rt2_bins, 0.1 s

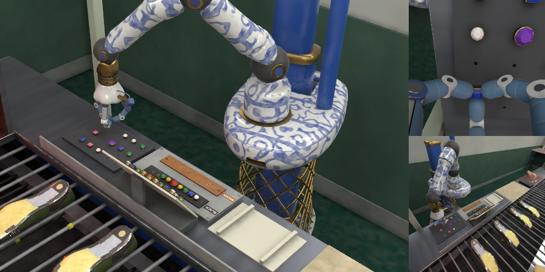R 273 -426 29, -2 -4 -100, 71 -71 1, 11, tips 0 -14 133, 12 7 133, -11 6 133. Base. Camera 1563 471 1068, -75 -34 -57, -42 91 2

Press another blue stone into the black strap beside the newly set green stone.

0 136 141 130 128 128 128 255 128 129 127 127 127 127 129 127 127 128 128 128
